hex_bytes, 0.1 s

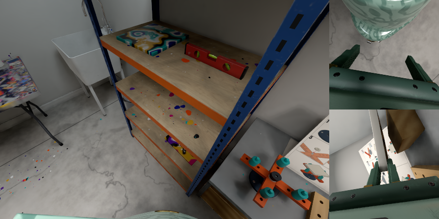R 606 583 -45, 95 14 29, -19 97 14, 16. L -249 947 -55, 24 97 -10, -37 -1 -93, 110. Base. Camera 1492, 0 75 66, 100 0 0

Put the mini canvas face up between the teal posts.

7667E77AD8046B07D7FFB800800800800800800000800800800
